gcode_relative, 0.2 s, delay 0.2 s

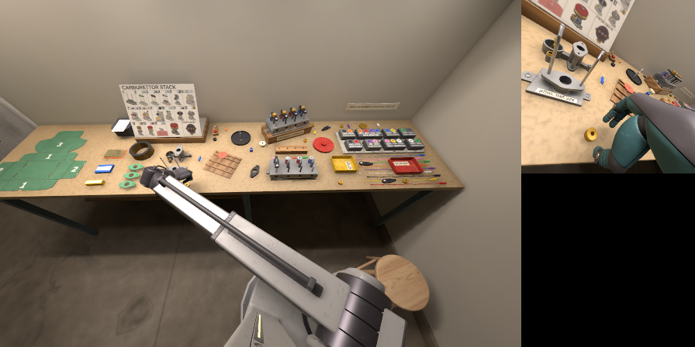R 348 736 904, -1 -1 -100, 100 -10 -1, 43, tips 15 19 122, 24 76 123, 6 76 123, -9 32 78, -18 32 70. Base. Camera 21 199 1678, 54 19 -82, 34 -94 0

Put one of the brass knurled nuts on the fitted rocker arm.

G91 G1 X-0.3 Y0.0 Z-0.5 A0.0 B0.0 C0.0 S42.3
